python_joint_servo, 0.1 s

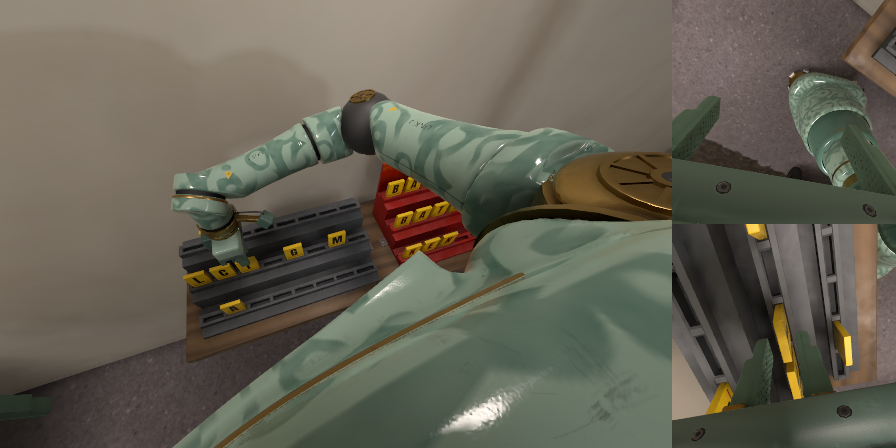R joints 77 16 -98 90 -133 94 -22, 425 -32 952, -1 -1 -100, -95 33 1, 23. L joints 113 79 -120 135 114 -96 84, 312 329 1069, 0 0 -100, 0 -100 0, 110. Torso joints 434. Base. Head -38 56. Camera 93 -43 1460, 44 -34 -83, -61 -79 0
right.servo_j([1.351, 0.273, -1.709, 1.570, -2.328, 1.638, -0.387])
right.gripper.move(0.023)
left.servo_j([1.969, 1.382, -2.086, 2.350, 1.992, -1.675, 1.468])
left.gripper.move(0.110)
torso.move(0.434)
base.move(0.000, 0.000, 0.000)
head.move(-0.662, 0.976)

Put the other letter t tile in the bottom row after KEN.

right.servo_j([1.291, 0.255, -1.727, 1.506, -2.355, 1.572, -0.386])
left.servo_j([1.969, 1.383, -2.086, 2.350, 1.992, -1.674, 1.466])
